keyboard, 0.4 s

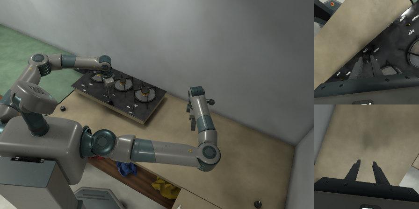R 259 1100 826, 10 99 -2, -19 0 -98, 47. L -262 1120 1071, 0 100 0, -46 0 89, 29. Base. Camera 2116, 3 75 66, 100 -4 0

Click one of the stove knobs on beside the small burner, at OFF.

R> d60 f24 s75 e7 l2 z6 L> a4 f3 w7 i1 q6 x29
